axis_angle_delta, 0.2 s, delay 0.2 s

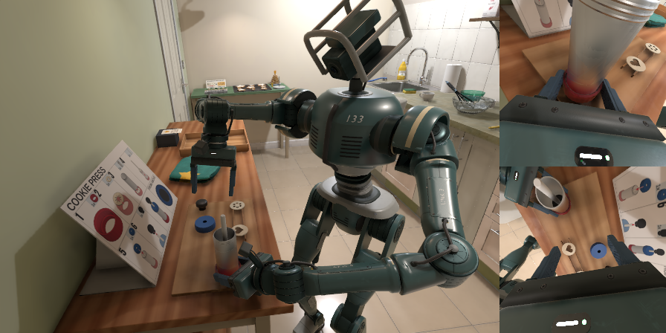R 493 -116 204, 21 6 -98, 74 -67 12, 88. L 537 -8 30, 11 -90 -42, -99 -12 -1, 67. Base. Camera 817 449 582, -56 -70 -44, -76 65 -5

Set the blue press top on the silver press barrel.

right position: -1.0 -6.0 -4.4; rotation: -0.21 0.16 0.96 29.9
left position: 0.0 0.0 0.0; rotation: 0.48 -0.82 0.30 0.2; gripper: 5.7
base: 0.0 0.0 0.0
